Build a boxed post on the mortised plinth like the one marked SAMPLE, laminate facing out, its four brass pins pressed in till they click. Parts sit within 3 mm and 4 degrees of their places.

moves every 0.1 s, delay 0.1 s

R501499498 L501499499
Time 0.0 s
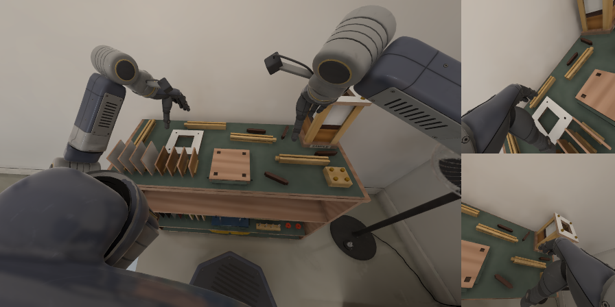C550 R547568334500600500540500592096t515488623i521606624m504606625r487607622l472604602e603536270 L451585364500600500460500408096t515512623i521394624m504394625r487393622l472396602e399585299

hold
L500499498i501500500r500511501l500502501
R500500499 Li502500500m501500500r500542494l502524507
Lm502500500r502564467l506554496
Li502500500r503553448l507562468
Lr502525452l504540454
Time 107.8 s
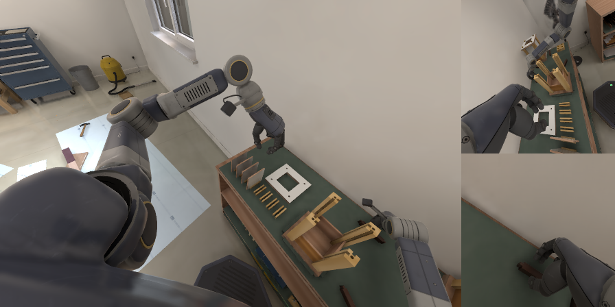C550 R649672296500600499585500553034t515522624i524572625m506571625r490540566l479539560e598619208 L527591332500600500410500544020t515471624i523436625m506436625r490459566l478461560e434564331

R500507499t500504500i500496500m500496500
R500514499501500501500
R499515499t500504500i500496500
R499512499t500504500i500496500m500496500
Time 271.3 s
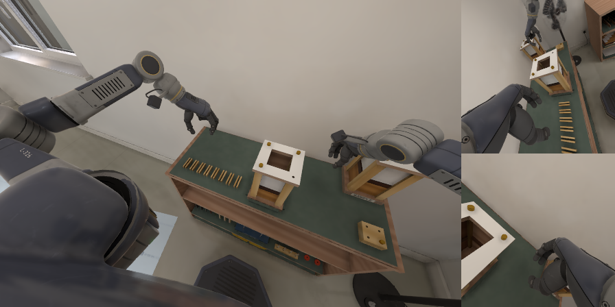C550 R592605328500600501524499597030t515524624i524569625m506569625r491540566l479539559e626548237 L474592352500600500400500492050t515486625i524421626m506421625r490460566l479461559e394550299

R543511463499492500500e506514445
R542517464499492500500e501518452
R541524466500493500500e498522455
R538530468500493500500e495526463
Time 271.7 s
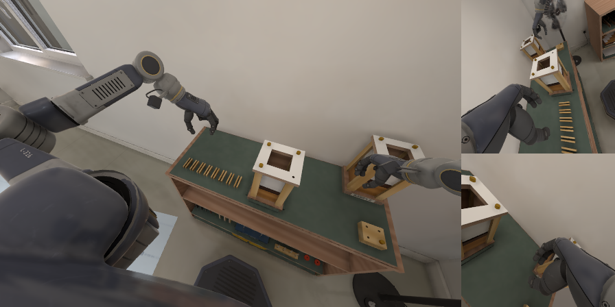C550 R611611313500600501512499599030t515524624i524569625m506569625r491540566l479539559e629554213 L474592353500600500400500492050t515486625i524421626m506421625r490460566l479461559e394551299

R535535470499493500500e493527468
R533539471499494499500e492528474
R531540473500494499500e491529479
R530541474500494500500e490530482
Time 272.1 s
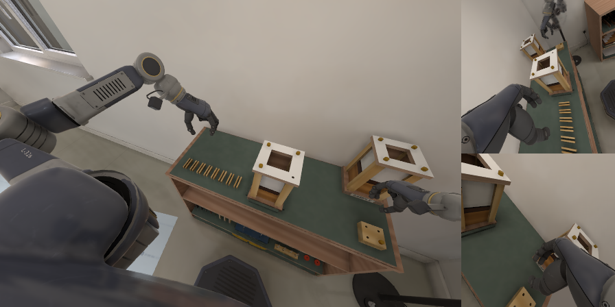C550 R627628300500600500503500600030t515524624i524569625m506569625r491540566l479539559e626566198 L474592353500600500400500492050t515486625i524421626m506421625r490460566l479461559e394550299

R530541474500494499500e490528488
R530542473500494499500e489529491
R530542473499495500500e489529496
R529541474499495500500e490528501
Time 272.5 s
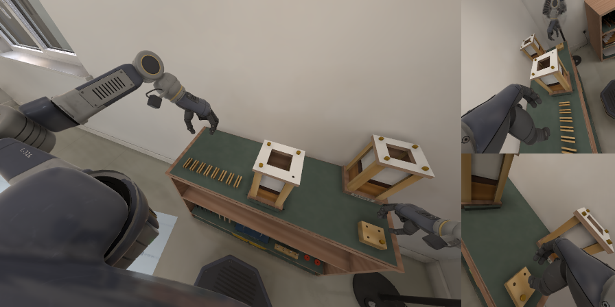C550 R641646289499600500494500600030t515524624i524569625m506569625r491540566l479539559e621579191 L474592353500600500400500492050t515486625i524421626m506421625r490460566l479461559e394550299

R525539478500495499500e492524505
R518537485500496499500e494520508
R509530491e496516509
R504521495500499499500e497511507
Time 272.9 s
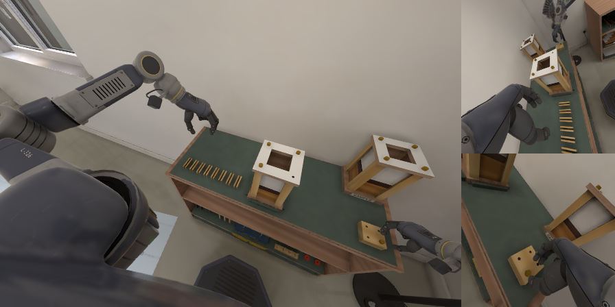C550 R651663281499600500488500599030t515524624i524569625m506569625r491540566l479539559e617591193 L474592353500600500400500492050t515486625i524421626m506421625r490460566l479461559e394550299

R501512498
hold
hold
hold
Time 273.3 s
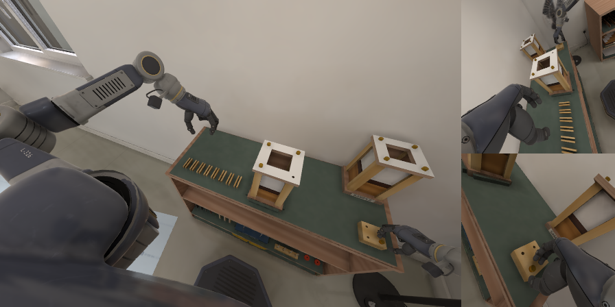C550 R652668280500600500488500599030t515524624i524569625m506569625r491540566l479539559e616594194 L474592353500600500400500492050t515486625i524421626m506421625r490460566l479461559e394551299

hold
hold
hold
R499499500
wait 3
R500504501t500504500i500496500m500495500
R500508502500499500500
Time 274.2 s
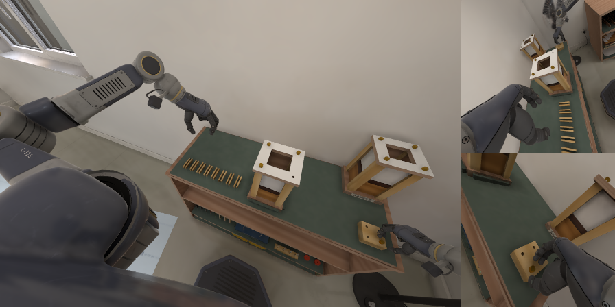C550 R652668281500600500488500599030t515524624i524569625m506569625r491540566l479539559e616595195 L474592353500600500400500492050t515486625i524421626m506421625r490460566l479461559e394551299

R500509501t500504500i500496500
R499507500t500504500i500496500m500495500
Rt500504500i500496500m500495500
R499500499i500496500
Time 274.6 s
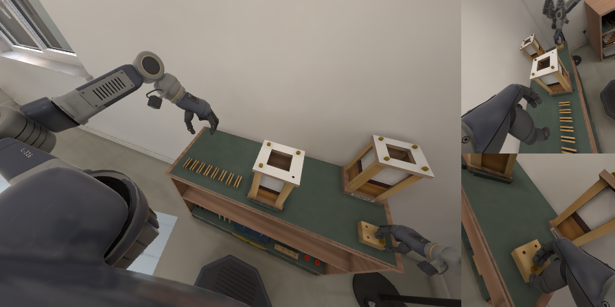C550 R652672281500600500487500599021t515528624i524565625m506564625r491540566l479539559e616596196 L474592353500600500400500492050t515486625i524421626m506421625r490460566l479461559e394551299

Rt499504500i500496500m500495500
Rt499504500i500496500m500495500
Rt500504500i500496500m500495500
Rt500499500i500495500m500501500
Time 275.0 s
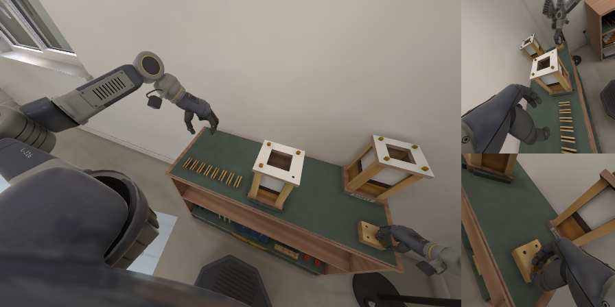C550 R652672281500600500487500599012t515532624i524560625m506559626r491540566l479539559e616596197 L474592353500600500400500492050t515486625i524421626m506421625r490460566l479461559e394551299

R500500499i500495500m500501499
Rt500502499i500499500m500498499
Rt501510497i499498498m500494498r500501499l500500499
R499499499t501514496i499497498m500493498r500500497l501500497
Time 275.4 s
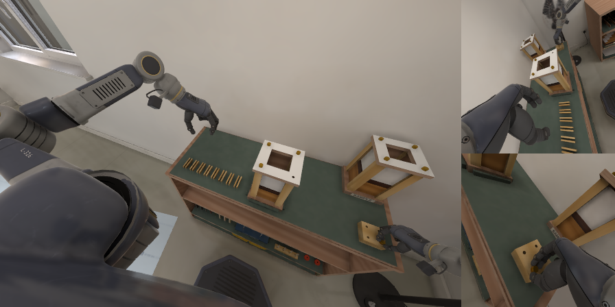C550 R652672281500600500487500599010t515532624i524557626m506558625r491540566l479539559e616596197 L474592353500600500400500492050t515486625i524421626m506421625r490460566l479461559e394551299

R499494499t501515496i499495498m499493497
R500486499i499494498m499492497r500500497
R500476499r500500497l500500498
R497468500l500500498e507482492
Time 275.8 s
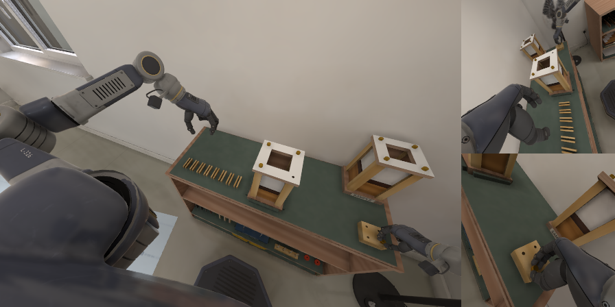C550 R652668281500600500487500599007t515535624i524557625m506558626r491540562l479539556e616594195 L474592353500600500400500492050t515486625i524421626m506421625r490460566l479461559e394551299

R489465504t501513496i498494498r499500497l500500498e507479490
R480464508t501514496m500491496r499500497l500501498e506480491
R473461511i498493498l500501498e506478492
R468458513t501515495r500501498l500501498e506476493
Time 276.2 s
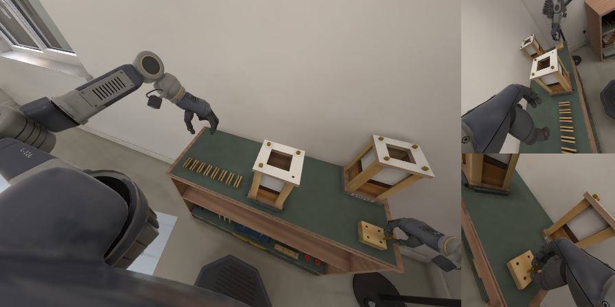C550 R647654283500600500487500599007t515535624i524557625m506557626r490540559l479540554e618587191 L474592353500600500400500492050t515486625i524421626m506421625r490460566l479461559e394551299

R467458513l500501498e507475497
R467458513t501517494i499492497m499490495e507474499
R466458514t501518494m499489495r500501499e508473504
R466458514t501518493l500501499
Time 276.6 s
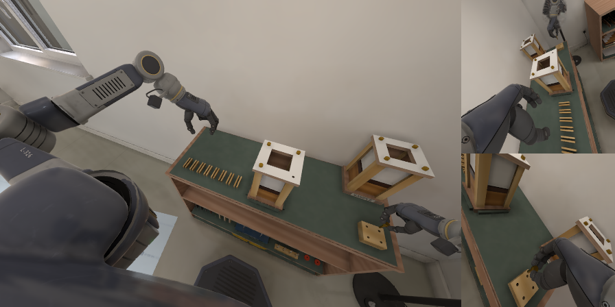C550 R633636289500600500487500599007t515535624i524557625m506557626r490540557l478541552e621575189 L474592353500600500400500492050t515486625i524421626m506421625r490460566l479461559e394550299

R466458514i498492497r500501499
R466458514r500502499e507474511
R464461515e508471516
R461465516e507471521
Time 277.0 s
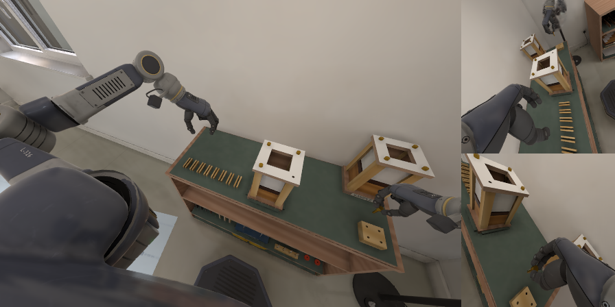C550 R618617295500600500487500599006t516535624i524556625m506557626r490542556l478542551e624563192 L474592353500600500400500492050t515486625i524421626m506421625r490460566l479461559e394551299

R457470517
R455474518
R453481520e505478537
R451487520e504481541
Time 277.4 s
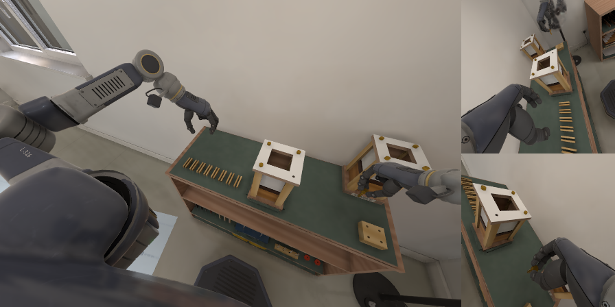C550 R599603303500600500487500599007t516535624i524556625m506557626r490543556l478542551e627551203 L474591353500600500400500492050t515486625i524421626m506421625r490460566l479461559e394550299

R450492520e503497547
R449496520e500502552
R449498521e495495555
R451500520e490491554
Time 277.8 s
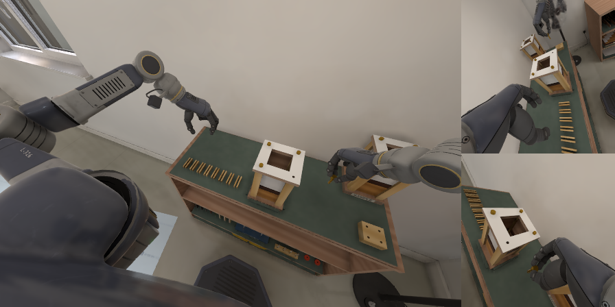C550 R577600312500600499487501599007t516535624i524556625m506557626r490543556l478542551e628547223 L474592353500600500400500492050t515486625i524421626m506421625r490460566l479461559e394550299

R458503517e488495547
R467507512e489500537
R481510506
R493512501t500517494m499489494
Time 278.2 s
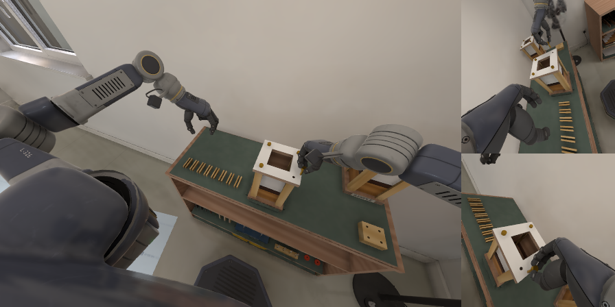C550 R558601320500600499487501599006t516535624i524556625m506557626r490543556l478542551e623545244 L474592352500600500400500492050t515486625i524421626m506421625r490460566l479461559e394550299

R499507499
hold
hold
hold
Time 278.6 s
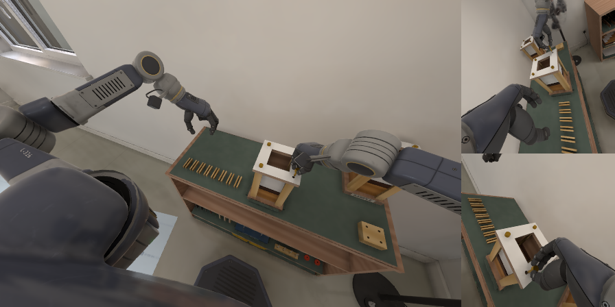C550 R556605321500600500487500599006t515535624i524556625m505557625r490543556l478542551e622547247 L474592352500600500400500492050t515486625i524421626m506421625r490460566l479461559e394551299

hold
hold
R502500498
hold
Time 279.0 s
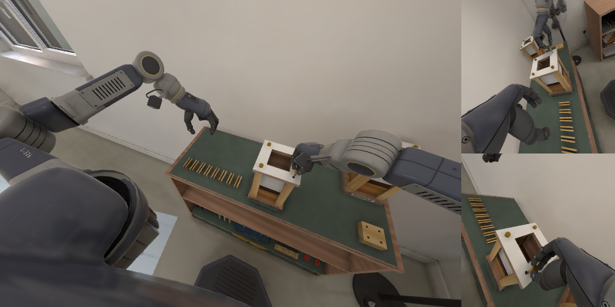C550 R556605321500600500487500599006t515535624i524556625m505557625r490543556l478542551e622547247 L474592352500600500400500492050t515486625i524421626m506421625r490460566l479461559e394551299

hold
hold
R500502498503500500500
R499505497505500500500
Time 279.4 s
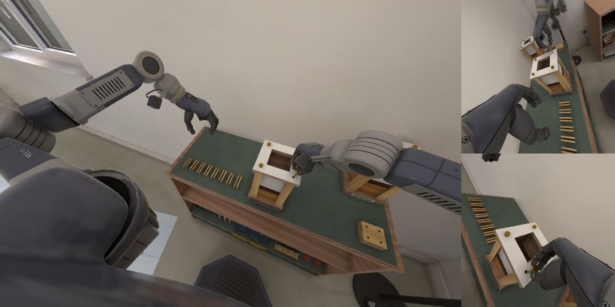C550 R556605321500600500487500599006t515535624i524556625m505557625r490543556l478542551e622547246 L474592352500600500400500492050t515486625i524421626m506421625r490460566l479461559e394551299

R499507497
R500508498501500501500
R500509499
R500510498e500504501
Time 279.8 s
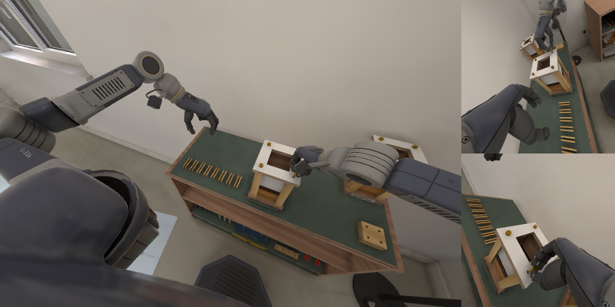C550 R556609320499600504487496599006t515535624i524556625m505557625r490543556l478542551e624551245 L474592352500600500400500492050t515486625i524421626m506421625r490460566l479461559e394551299

R500510499e500504502
R500511498e500506502
R501510498
R501509498
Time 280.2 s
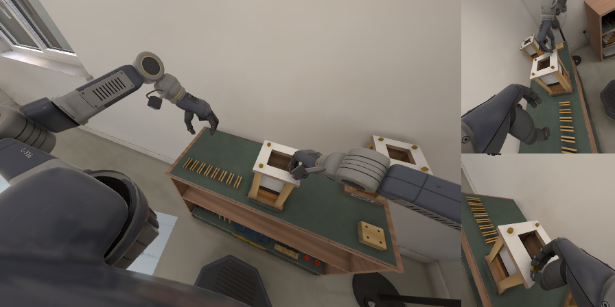C550 R556613321499600505487495599006t515535624i524556625m505556625r490543556l478542551e624552246 L474592353500600500400500492050t515486625i524421626m506421625r490460566l479461559e394551299

R501509498
hold
R501505499
Rt499516495i498492497m501489495
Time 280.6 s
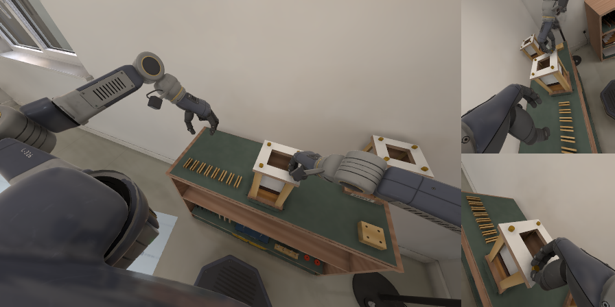C550 R556614321499600505487495599006t515535624i524556625m505557625r490543556l478542551e624553246 L474592353500600500400500492050t515486625i524421626m506421625r490460566l479461559e395551299

Rt499513496i498494498m501491496
R500502498t500504499i499498499m500497499
R500501498t500500499i500501500m499500500
Rt500498500i500502500m499502500
